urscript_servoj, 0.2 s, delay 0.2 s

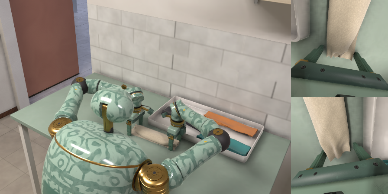R joints 123 25 -98 94 -112 103 123, 573 -87 12, -1 0 -100, 100 5 -1, 83. L joints 127 36 -103 105 -111 101 -51, 551 151 12, 0 1 -100, -100 -5 0, 98. Torso joints 111. Base. Camera -497 -639 972, 71 49 -50, 58 -81 2
servoj([2.1439, 0.4288, -1.7190, 1.6468, -1.9568, 1.8008, 2.1551]) # right
rq_move(63) # right
servoj([2.2093, 0.6304, -1.7901, 1.8389, -1.9330, 1.7602, -0.8879]) # left
rq_move(29) # left
set_torso([0.111])
set_base([0.000, 0.000, 0.0000])

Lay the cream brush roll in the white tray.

servoj([2.1446, 0.4271, -1.7233, 1.6458, -1.9562, 1.8049, 2.1504]) # right
rq_move(86) # right
servoj([2.2080, 0.6258, -1.7907, 1.8267, -1.9306, 1.7605, -0.8953]) # left
rq_move(53) # left
